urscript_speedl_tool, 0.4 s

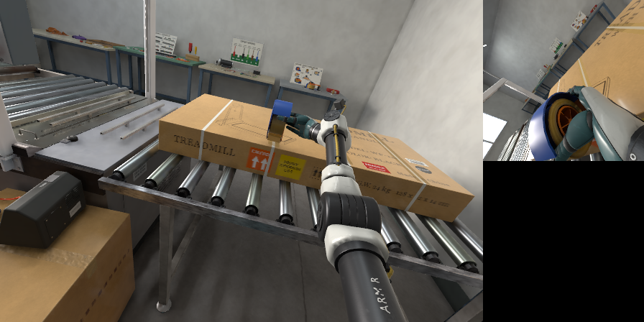R 191 208 779, -93 4 38, 38 14 92, 96, tips 16 -18 119, 22 113 118, 4 116 119, -12 122 113, -28 112 97. Base. Head -42 16. Camera 383, 9 47 88, 98 -19 0

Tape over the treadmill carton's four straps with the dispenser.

speedl(in_tool([0.001, 0.020, 0.124, -0.31, 0.01, 0.09]), a=5)
rq_move(0)
set_thumb([0.003, 0.000, 0.000])
set_index([0.000, 0.000, 0.000])
set_middle([0.000, 0.000, 0.000])
set_ring([0.000, 0.000, 0.000])
set_little([0.000, 0.000, 0.000])
set_base([0.000, 0.000, 0.000])
set_head([0.00, 0.00])
